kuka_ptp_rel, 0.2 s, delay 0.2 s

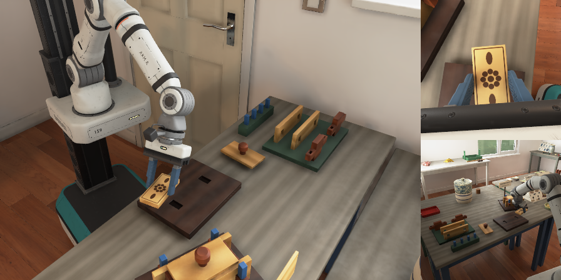R joints 0 37 88 -36 48 88, 699 -95 97, 20 -43 -88, -91 -41 0, 54. Torso joints 409. Base. Camera 1290 -425 723, -62 52 -58, 64 77 0

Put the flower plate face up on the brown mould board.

PTP_REL {A1 -2.88, A2 1.98, A3 -1.66, A4 0.48, A5 2.55, A6 5.70}
GRIP(44.5)
